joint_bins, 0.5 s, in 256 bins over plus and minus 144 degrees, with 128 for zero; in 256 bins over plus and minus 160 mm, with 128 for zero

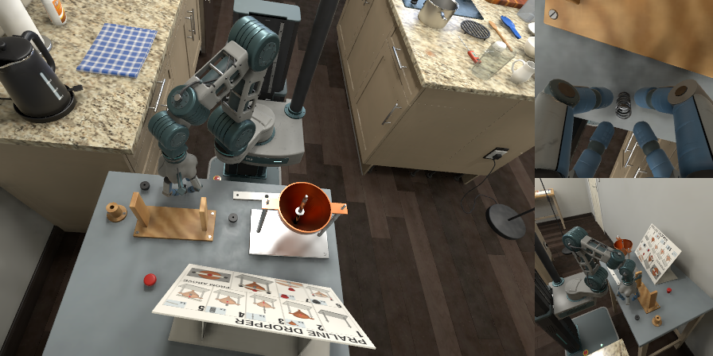R joints 31 13 -21 143 0 58 74, 345 -226 50, -1 0 -100, -47 -88 0, 40, tips 0 -29 157, 29 0 158, 0 29 158, -30 0 158. Torso joints 544. Base. Camera 778 -68 846, -51 12 -85, 0 99 14

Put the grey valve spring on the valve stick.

128 128 129 129 128 125 128 62 128 128 128 128 128 128 128 128 128 128 128 128 128 128 128 128
